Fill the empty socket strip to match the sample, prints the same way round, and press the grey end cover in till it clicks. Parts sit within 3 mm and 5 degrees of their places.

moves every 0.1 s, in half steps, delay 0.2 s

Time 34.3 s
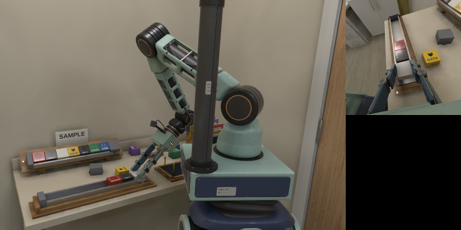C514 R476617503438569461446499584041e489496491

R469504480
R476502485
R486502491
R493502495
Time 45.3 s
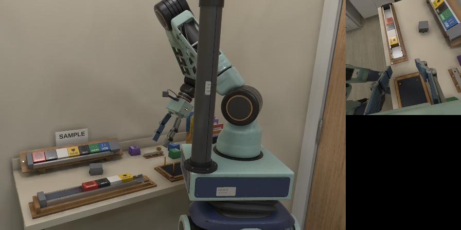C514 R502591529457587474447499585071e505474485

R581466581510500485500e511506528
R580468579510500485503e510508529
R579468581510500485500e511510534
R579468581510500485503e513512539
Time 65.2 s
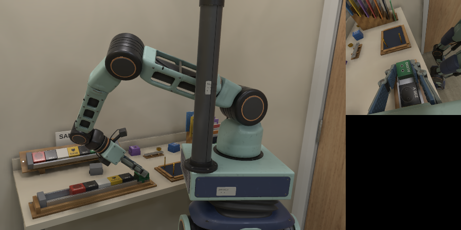C514 R476617503564565541554500416041e476510432

R460506475
R464504476497500503500
R471504481
R478502485
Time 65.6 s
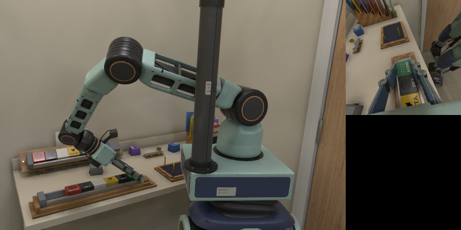C514 R468617498563566541554500416041e475512431

R485502490
R491502495
hold
hold
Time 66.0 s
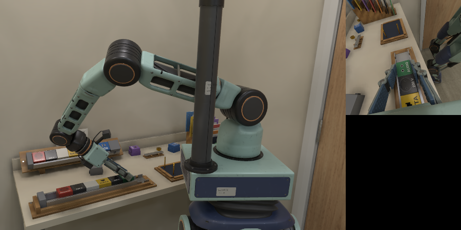C514 R464617496563567540554500416041e475512431

R500502500
R500502500500500500521
hold
R500500500
hold
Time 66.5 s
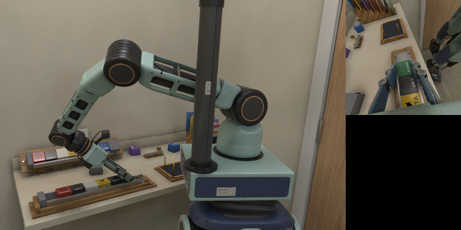C514 R464617496563567540554500416046e475513431

hold
hold
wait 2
R505466510499504502500
R513438528498510506500e515448518
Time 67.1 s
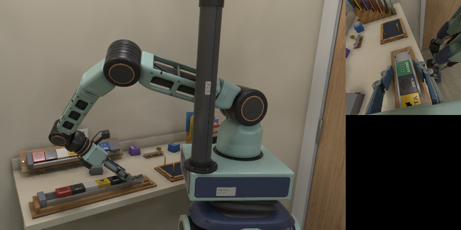C514 R464617496563567540554500416062e475512431

R528448564494522511500e507450550
R542478594493534514500e498466585
R546494611492540516500e495476605
R549496610493540519500e501480607
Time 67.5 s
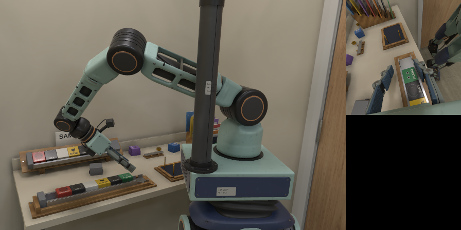C514 R468608505563571531544501410062e477503442

R548498607495540519500e507484607
R547500609497540520500e513490609
R546502611499538521500e519494610
R546504611501538522500e524500607
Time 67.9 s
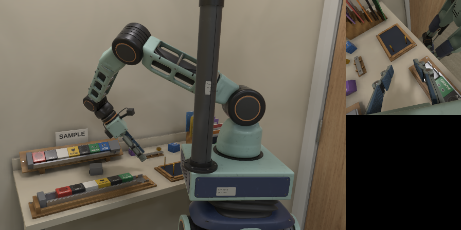C514 R479608529558581508514500401062e478500466

R548506612501540520500e529508607
R549508610503540520503e534512604
R547510609505538521500
R545510609508538520500
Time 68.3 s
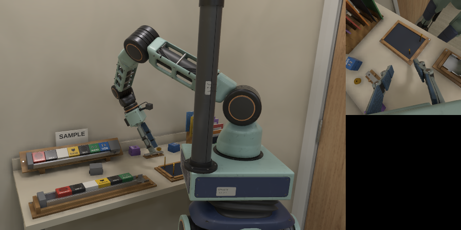C514 R490608553546589493484500401062e485502490

R545512609508538518500
R546514611508540518500
R548514612510540519500e558536584
R546514607513538518500e558538575
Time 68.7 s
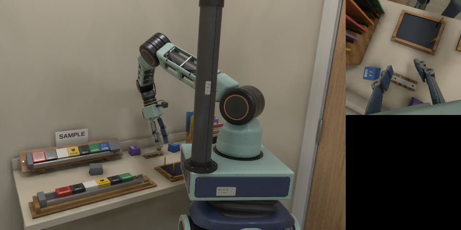C514 R501611576530594486456500410065e496507511

R537512591512530515500e552534560
R527510570511524511500
R515506540507514505500
hold
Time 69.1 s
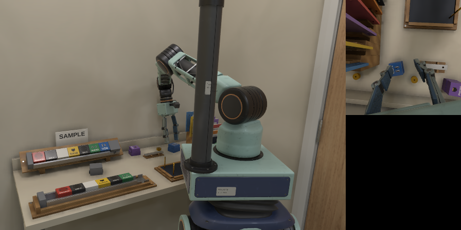C514 R511614598515598487434500425065e508515525

R498500499502500501500
hold
hold
R498512499
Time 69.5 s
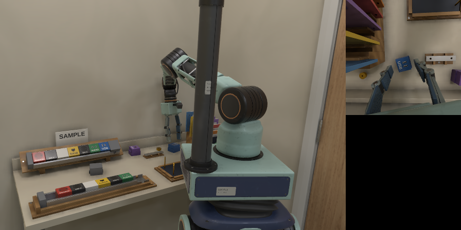C514 R512614601513599489431501427065e509516526

R501524498500500500495
R501530498
R500526500500500500467
R500516500
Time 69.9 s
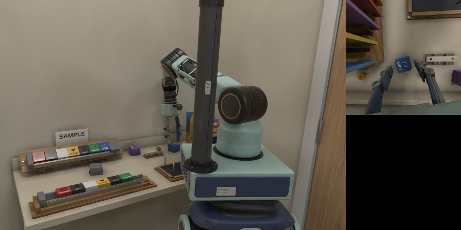C514 R512617600513599489431501427061e509518526

hold
hold
hold
R500464500
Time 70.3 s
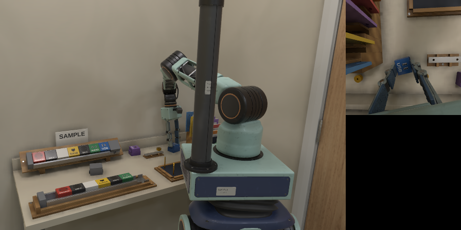C514 R512620600513599489431501427041e509519527

R500428496500502500500
R493412472502516501500
R489422443500534500500
R481446414498550499500e467430434
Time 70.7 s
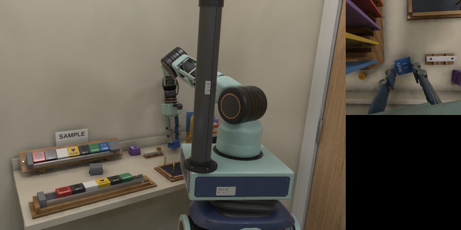C514 R512610600512599489430501429041e508510523

R477476395498562499500e461442428
R474490386498568499500e465444423
R475490384496568499500e472446421
R476490387496566499500e479448420
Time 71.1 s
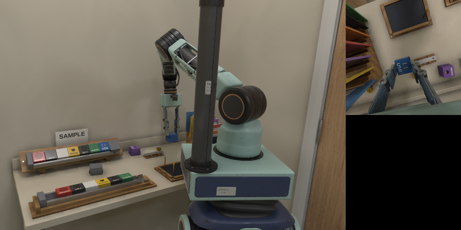C514 R507601580506599486408500462041e501495507

R475492384498568499500e485448415
R476490387498566499500e490452413
R476490387498568499500e496452409
R475490388498566499500e501454406
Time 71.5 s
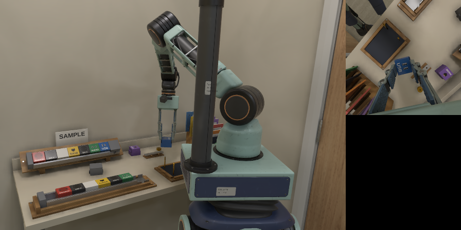C514 R502599556498599485401499512041e497483489

R476490387498566499500e508456403
R476492387498566499500e515460401
R475502388498566499500e519466403
R480532409498554499500e501490434
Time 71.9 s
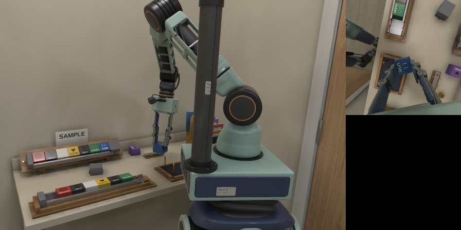C514 R496597531490599488419499558041e499473467

R486564435498540499500e479516471
R492578465498522499500e464532504
R498568489e464536523
R502538501
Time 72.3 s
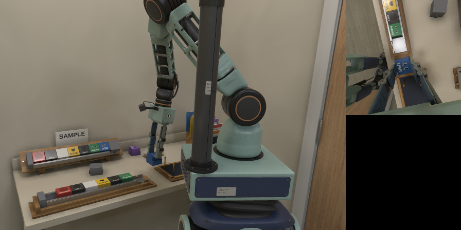C514 R491606513486599492445499584041e496475459

hold
hold
hold
hold
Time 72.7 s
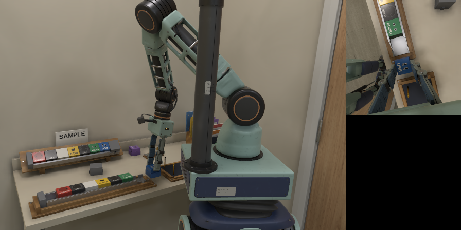C514 R491613513486599492446499584041e493478461

hold
R494506498502500501500
R491512495
R486512491503500499500
R483512489
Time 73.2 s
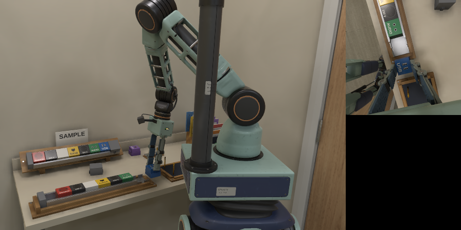C514 R491614513485599493446498584041e493478461

R480512486501500498500
R478510485
R474506484
R471506481
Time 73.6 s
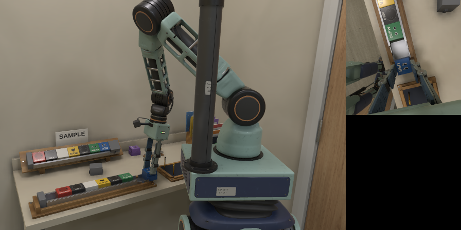C514 R487617510487599493446498584041e491480458

R466506477e495506473
R465506474e494508470
R463506473
R464506476
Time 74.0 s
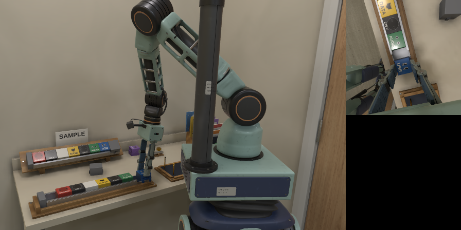C514 R480617506487599493446499584041e490481453

R465506479499500502500
R467504479499500504500
R473504481
R478502483
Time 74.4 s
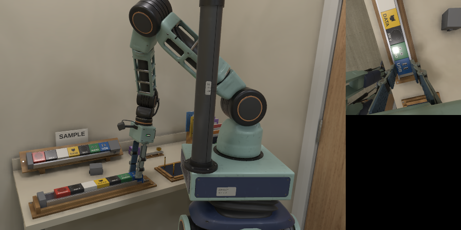C514 R473617502486599492446499584041e490481450

R483502487
R488500491
R493500495
hold
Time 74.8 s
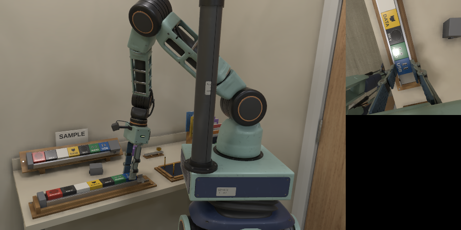C514 R469617499485599492446498584041e490481448

hold
hold
R500500500500500500521
R500498500
hold
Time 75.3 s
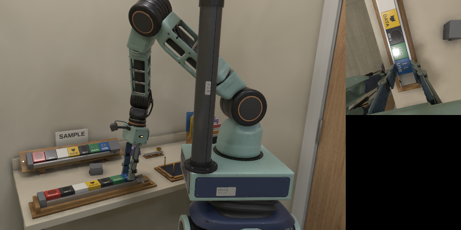C514 R468617498485599492446498584041e490481448

hold
hold
hold
hold
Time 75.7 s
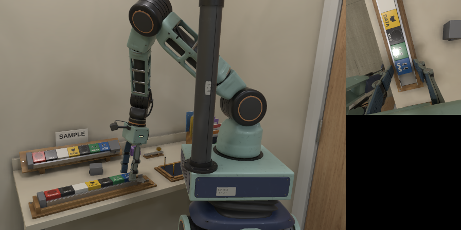C514 R468616498485599492446498584062e490481448

R494472504499486502500e511488500
R489448507496468505500e521476506
R484454509493446506500e514484526
R481478512491428507500e496502545
R477490515489420507500e484516554
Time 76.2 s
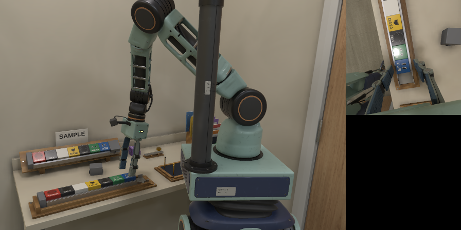C514 R467610499484598488433498574062e493477450

R478496513490420505500e479524552
R478498513488422504500e476530549
R478500513489422502503e473536543
R480500514487424501500e473540537
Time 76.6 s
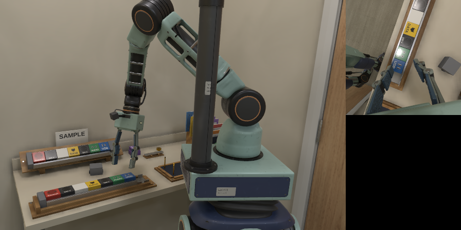C514 R462607502492596474403499524062e489482461

R481500512487424500500e473542533
R480502514490424498500e473544526
R478502513491424497500e473546520
R479504511491426495500e474548514
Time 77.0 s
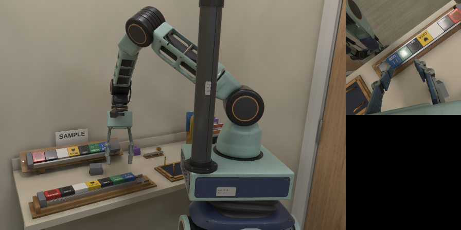C514 R458607505511593465406499466065e483491468

R480504514491426495500e476546508
R480504514492424493503e476546502
R480504514495426492500e478544492
R480506514496426492500e480538484
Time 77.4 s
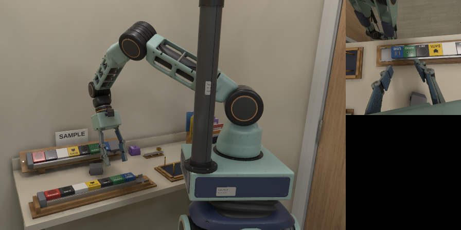C514 R453608508534590472439498421065e478502470

R480506514497426490500e483534477
R479506516499428491500e486528469
R479508516501428492500
R480506514502428490500
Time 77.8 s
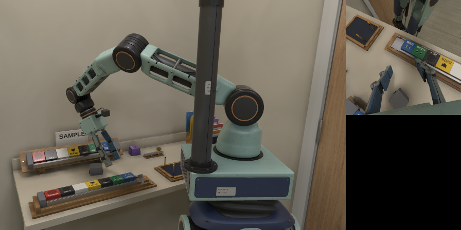C514 R449609512551586494491498400068e474509465

R478506513503428491500
R477508515505428493500
R479506516507430494500e506484438
R479508516507430494500e509482435
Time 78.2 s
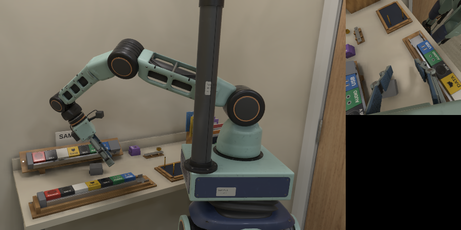C514 R444610515552582524544498410068e473510456

R477508515508430495503
R477506515510430497500
R478508513510430497500
R478508513509430499500
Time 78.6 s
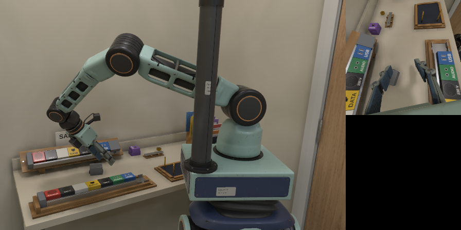C514 R439612518536578552583498445071e475505443

R479508511509436499500
R487504506506462500500e514482480
R496502500502488501500e506480517
Re504476540
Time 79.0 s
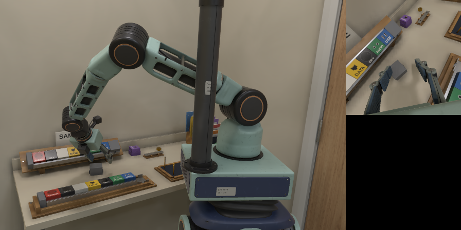C514 R435614521508573568599498490071e479501435

Re503476548
R500498500e505476551
Re504480553
R492500505504482501500e508482524
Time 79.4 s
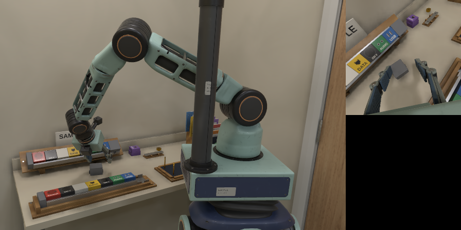C514 R435614521506573568600499492071e480496444

R481504510507454503500
R480508508507444503500
R485508505506450502500
R492504505504468501500
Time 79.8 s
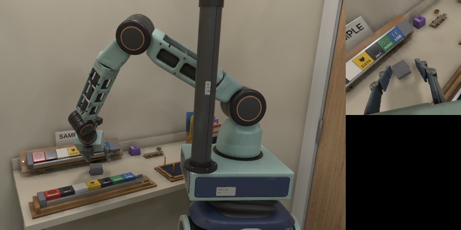C514 R432614522491571570599500513071e481494441

R497500501502488501500
hold
hold
R499502502
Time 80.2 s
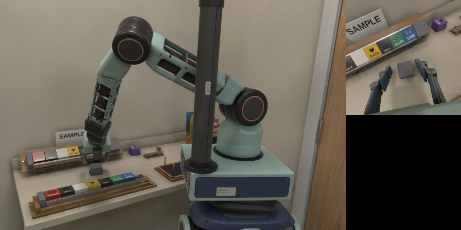C514 R431615523477569568595500532071e481499431

R500512506
R500526513501500498497
R498532510
R499530504500500500470
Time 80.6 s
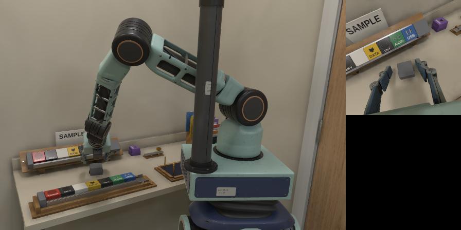C514 R431617524477569569595500532071e480502431

R500516500
R499504502
hold
hold
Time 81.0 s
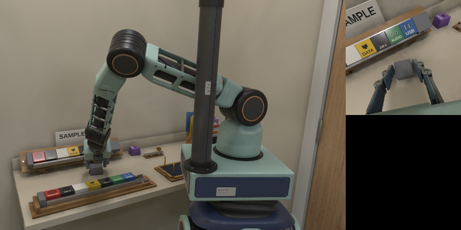C514 R431622525477569569595499532049e478507429

hold
R500464500
R503430499502504501500
R522418491500518500500
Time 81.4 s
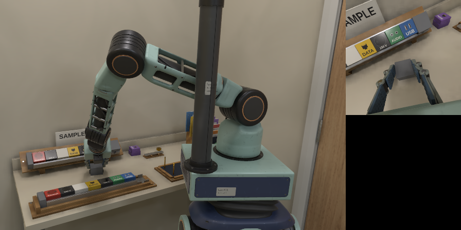C514 R431621525478569569595499532048e479504430

R544424484500536500500
R565452475498552499500
R578482467498562499500
R581498466501564498500
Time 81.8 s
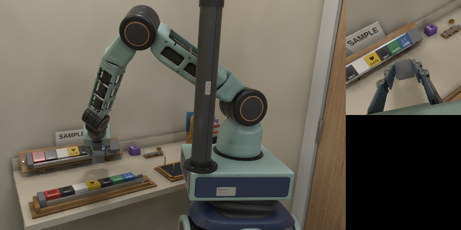C514 R437605523489569572599501514048e487486442

R582500464501566498500
R583500465498566499500e491510512
R583500465498566499500e491510514
R582498464500566500500e491508518
